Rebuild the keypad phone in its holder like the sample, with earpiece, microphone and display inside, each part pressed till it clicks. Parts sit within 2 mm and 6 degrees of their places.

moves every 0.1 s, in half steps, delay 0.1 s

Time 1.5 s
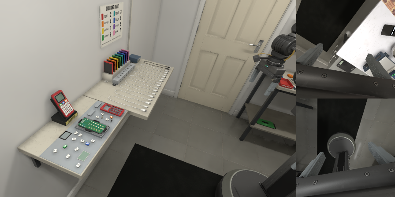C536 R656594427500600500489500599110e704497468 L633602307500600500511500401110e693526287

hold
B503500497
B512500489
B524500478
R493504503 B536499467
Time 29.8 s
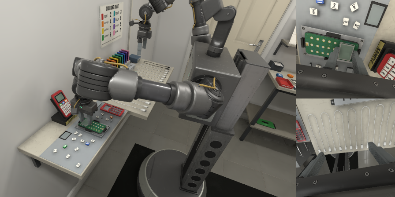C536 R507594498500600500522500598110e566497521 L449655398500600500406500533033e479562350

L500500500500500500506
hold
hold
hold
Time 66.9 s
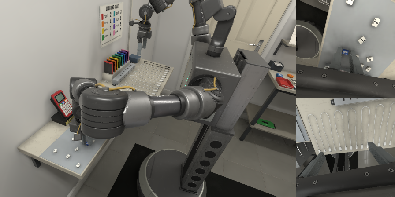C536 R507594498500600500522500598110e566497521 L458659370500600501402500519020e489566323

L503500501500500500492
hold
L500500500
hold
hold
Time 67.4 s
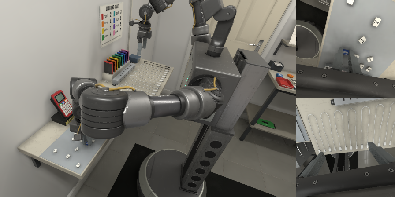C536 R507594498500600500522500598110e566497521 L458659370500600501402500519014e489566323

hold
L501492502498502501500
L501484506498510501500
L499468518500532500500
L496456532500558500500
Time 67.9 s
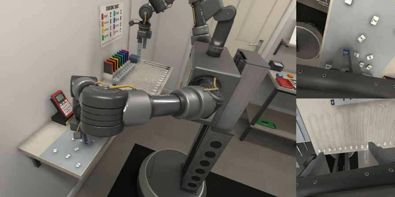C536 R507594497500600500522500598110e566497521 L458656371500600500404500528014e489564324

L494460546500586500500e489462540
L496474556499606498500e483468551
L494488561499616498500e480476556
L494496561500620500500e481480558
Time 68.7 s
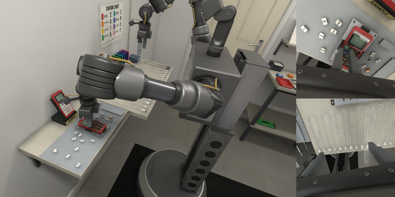C536 R507595498500600500522500598110e566497521 L456651393500600499517501598014e482554345

L499508518502534499500e496500515
L500508504503514501500
hold
L500502500500500500500
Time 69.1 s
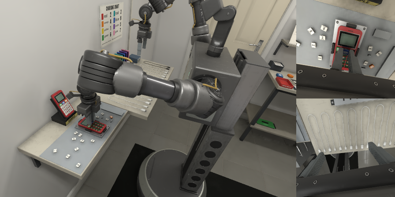C536 R507594497500600500522500598110e566497521 L456652395500600500533500594014e482555347

L501500502
hold
hold
hold
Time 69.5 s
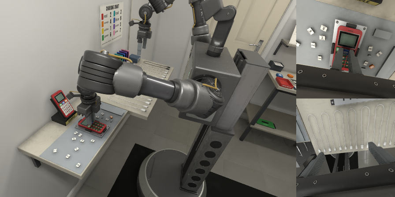C536 R507595498500600500522500598110e566497521 L456652396500600500533500595014e481555347

L502504499
L500510500
L500514500
L500510500
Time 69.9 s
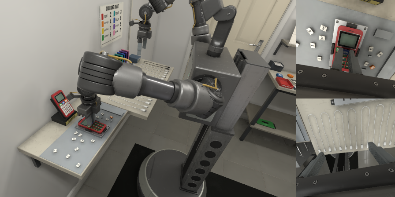C536 R507594498500600500522500598110e566497521 L456654396500600500533500595014e481556347

L500506500500500500497
L500504500
L500504500
hold
hold
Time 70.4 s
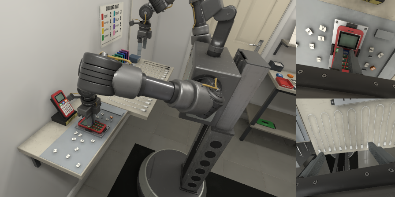C536 R507594498500600500522500598110e566497521 L456654396500600500533500595014e481556347

hold
hold
L500502500500500500506
L500500500
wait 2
L500496500
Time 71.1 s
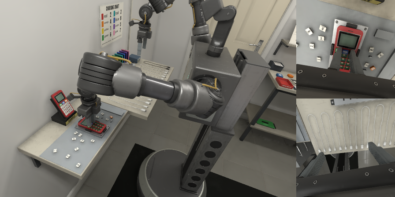C536 R507594498500600500522500598110e566497521 L456654396500600500533500595020e481556347

L500492500
L502492506
L505496513
L505498517
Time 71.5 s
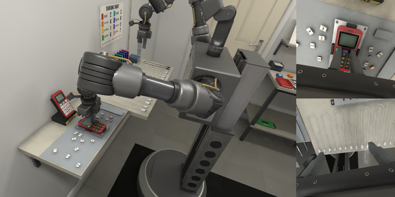C536 R507594497500600500522500598110e566497521 L456653396500600500533500595020e481555348

L504502516
L504508509
L502514504
L500512500
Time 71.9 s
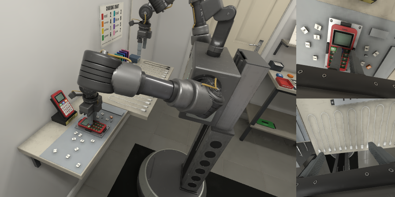C536 R507594498500600500522500598110e566497521 L457654399500600500533500595020e480556350

L500512500
hold
hold
L499506498
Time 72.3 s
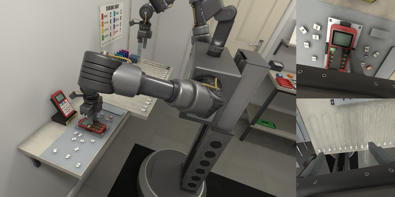C536 R507594498500600500522500598110e566497521 L457654399500600499532501595020e480556350

L499500498
L500490500
L503482501500498500500
L510482509500486500497
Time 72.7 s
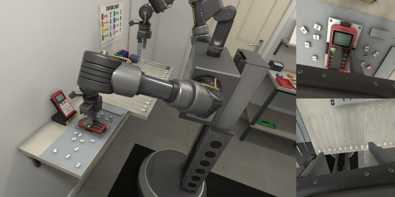C536 R507595497500600500522500598110e566497521 L457653399500600500532500595020e481555350

L520490517500472500500
L539498536500446500500
L557500552500422500500e493504529
L567502561500408500500e490504539
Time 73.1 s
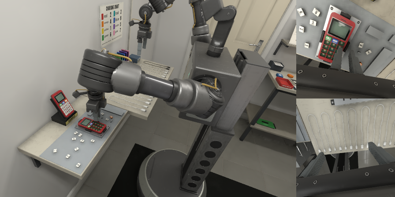C536 R507594497500600500522500598110e566497521 L464651406500600500497500600017e480556353

L569504560500406500500e489508541
L555514548500424500500e489516540
L537524532500448500500
L518524516501474497500
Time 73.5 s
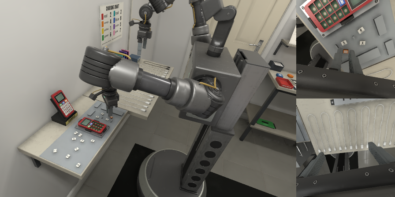C536 R507594498500600500522500598110e566497521 L476654415500600499447500585017e478558361

L506516504501490497500
L500508500
hold
hold
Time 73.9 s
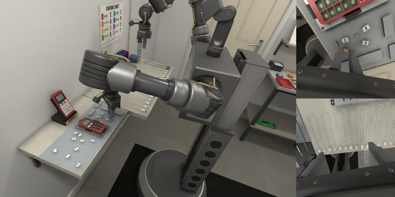C536 R507594497500600500522500598110e566497521 L476656416501600500443501582017e477560361

hold
hold
L500502500
L500504500
L500512500500502500500
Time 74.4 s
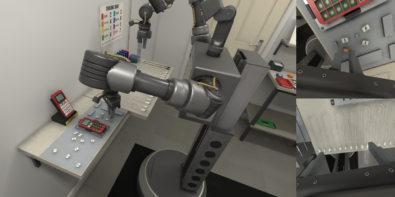C536 R507594497500600500522500598110e566497521 L476657416501600500443501582017e477561361

L500516500
L502514499
L502508499
hold
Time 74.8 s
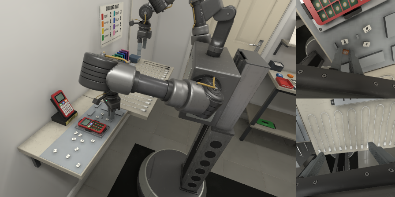C536 R507594498500600500522500598110e566497521 L476659416501600500444501583017e476562362

hold
L500500500501500502494
hold
hold
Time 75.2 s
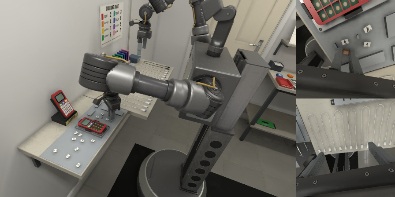C536 R507594498500600500522500598110e566497521 L476659416500600500444500583014e476563362

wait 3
L497492499500494500500
L494484496500482500500
L486468488500456500500
L479458481500428500500
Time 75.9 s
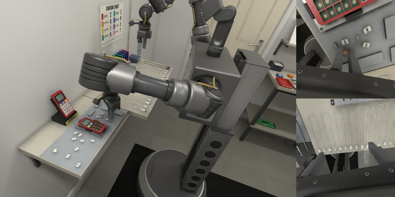C536 R507594498500600500522500598110e566497521 L476657416500600500437500577014e477561360

L472462475500404500500e510480472
L468474470500390500500
L465488469499384498500
L463496470499382498500e507492480
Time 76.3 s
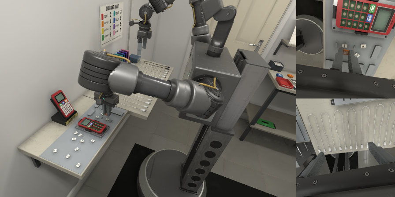C536 R507594498500600500522500598110e566497521 L470650410500600500402500519014e479559353

L465500469500382500500e507488482
L465500469498382501500
L468500470500384500500
L467502473500390500500
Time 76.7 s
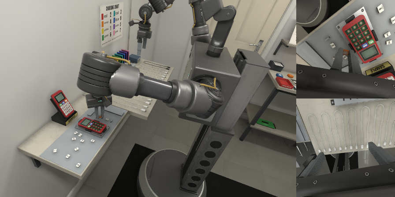C536 R507594498500600500522500598110e566497521 L462650404500600500420500440014e479560349

L473502477501412502500
L482506484500438500500e501506491
L492506492500468500500
L497508497498488501500
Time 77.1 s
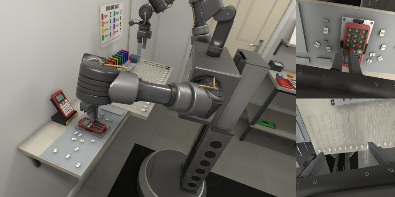C536 R507594497500600500522500598110e566497521 L458651400500600501465501406014e480562347

hold
L500502500500500500500
hold
hold
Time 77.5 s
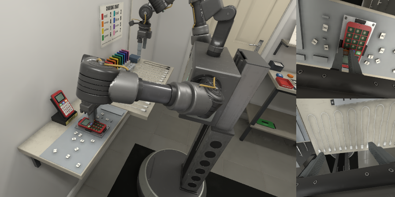C536 R507595498500600500522500598110e566497521 L457652400500600500467500406014e479562347

L500502500
L500504500
L500510500500498500500
L500514500
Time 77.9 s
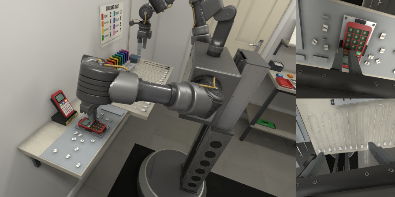C536 R507594498500600500522500598110e566497521 L457652400500600500467500406014e479563347

L500512500
L500506500
L500504500
hold
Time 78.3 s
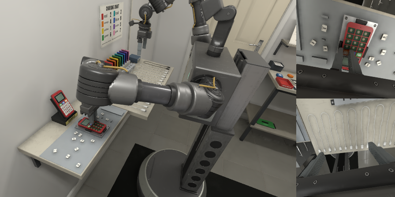C536 R507594498500600500522500598110e566497521 L457654400500600500468500405014e479564347

hold
L500502500500500500506
L500500500
hold
L500498500
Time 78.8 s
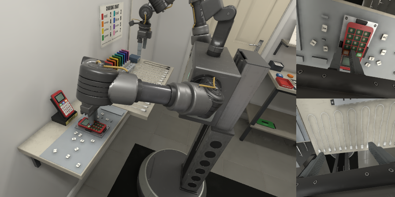C536 R507595498500600500522500598110e566497521 L457654400500600500468500405020e479564347

L500496500
L499494498
L497494493
L495496489
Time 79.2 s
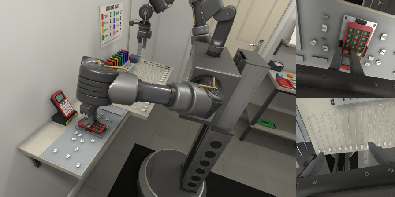C536 R507594498500600500522500598110e566497521 L457653399500600500468500405020e479563346

L496498484
L496502484
L496508491
L498514496
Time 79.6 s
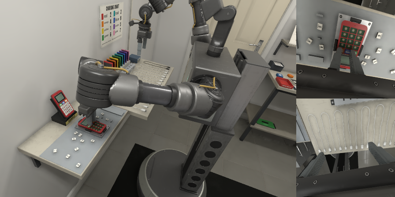C536 R507594497500600500522500598110e566497521 L456654396500600500468500405020e480564344

L500512500
L500514500
hold
hold
L500506500
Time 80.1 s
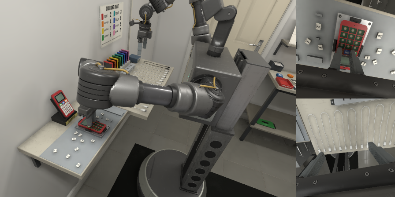C536 R508594498500600500522500598110e566497521 L456654396499600500468500405020e480564344

L500500500
L500490500
L500480496500502500500
L498482479500508500500
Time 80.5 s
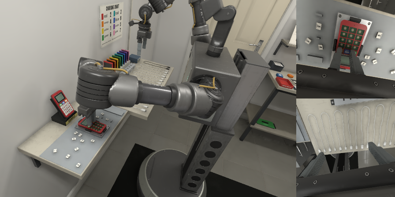C536 R507595498500600500522500598110e566497521 L456652396500600500467500405020e480563344

L493492457500516500500
L486500426500528500500
L478500398500540500500e530496428
L476502382500546500500e537492423
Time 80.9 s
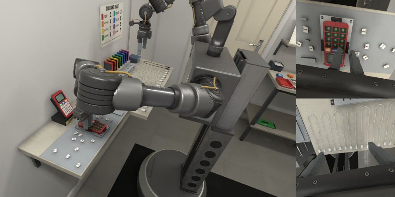C536 R507595498500600500522500598110e566497521 L453651382500600500450500413020e484562334

L479504385500544500500
L485512409500536500500
L489522439500524500500
L491522469498514501500
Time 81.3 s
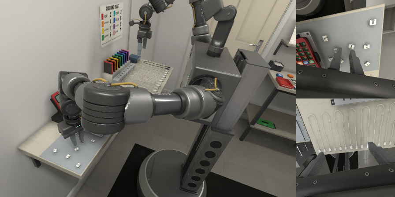C536 R507594497500600500522500598110e566497521 L450654363500600501430501429020e490563322

L497518488
hold
L502502499
hold
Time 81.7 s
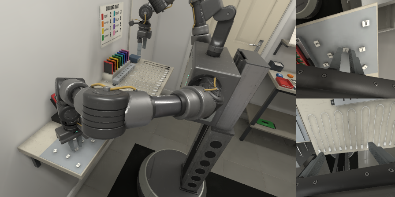C536 R507594498500600500522500598110e566497521 L449656362500600500428500430020e490565322

hold
hold
L499502503
L501506502500498500500
L500512500
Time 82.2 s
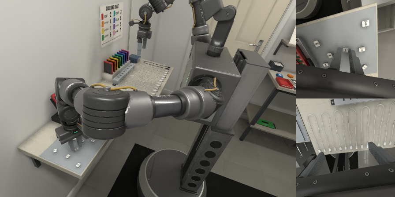C536 R507594498500600500522500598110e566497521 L449656362500600500428500430020e490565322

L500516500
L500514500
L500508500
hold
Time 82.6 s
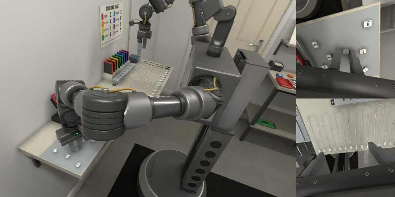C536 R507594497500600500522500598110e566497521 L449659362500600500429500430020e489567322

hold
L500500500500500500491
hold
hold
hold
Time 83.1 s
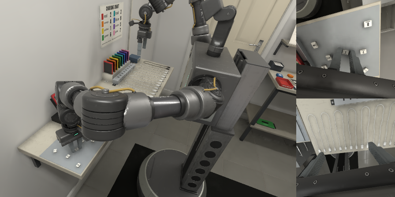C536 R507594497500600500522500598110e566497521 L449659362500600500429500430014e489567322

hold
hold
L502492504500506500500
L503484507500518500500
L505466517500546500500e502468510
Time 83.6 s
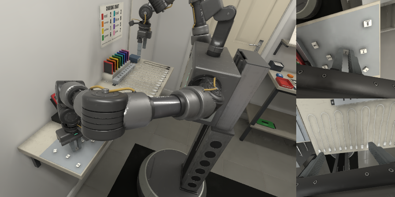C536 R507594497500600500522500598110e566497521 L450658362500600500425500434014e489566322

L508456529500574500500
L510460539500598500500
L514476542499612498500
L514490544499618498500e491474530
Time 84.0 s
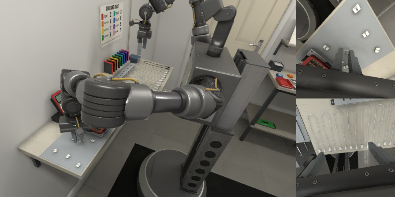C536 R507594498500600500522500598110e566497521 L452651369500600500400500492014e489559326

L513496545500620500500e490476533
L513498545500620500500e488490529
L513500545502620499500e489500524
L514500544502620499500
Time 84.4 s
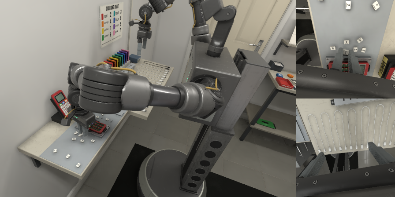C536 R507595498500600500522500598110e566497521 L454650378500600500428500569014e486556333

L514500544500618500500
L512500543500616500500
L511500541500610500500e489498526
L510502533500590500500e491506519
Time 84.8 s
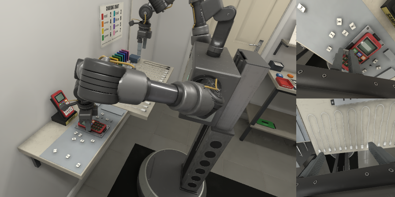C536 R507594498500600500522500598110e566497521 L457650387500600500502500600014e484555339

L508504523500564500500
L505508511502534499500
L502508506502514499500
hold
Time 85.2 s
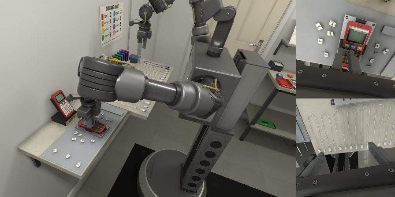C536 R507594498500600500522500598110e566498521 L458652390501600500532500595014e483556341

L500502500
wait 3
L500502500
L498504501
L498510501
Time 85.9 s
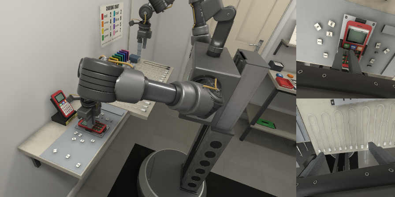C536 R507594498500600500522500598110e566498521 L458652390501600500532500595014e483556341

L500512500
L500512500
L500508500
hold
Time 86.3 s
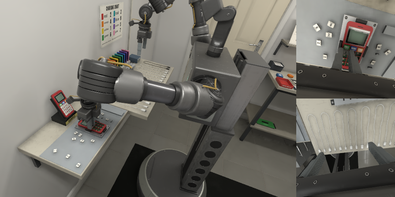C536 R507594498500600500522500598110e566498521 L458654390500600500532500595014e482558341

hold
L500502500500500500510
L500500500498500501506
hold
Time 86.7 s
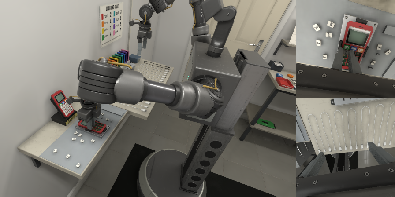C536 R507594498500600500522500598110e566498521 L458654390500600500532500595015e482557341

L501498502
L500496500
L499494498
L498494494
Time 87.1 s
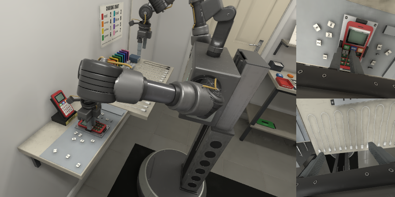C536 R507594498500600500522500598110e566498521 L458654390500600499532501595020e482557342

L497496488
L496498484
L496502484
L496508491
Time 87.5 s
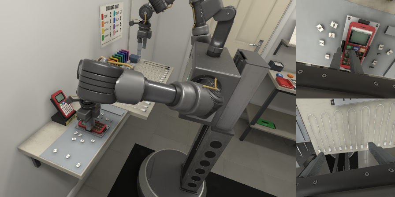C536 R507594498500600500522500598110e566498521 L457653388500600499532501595020e483557340

L498512496
L500512500
L500514500
L499514498
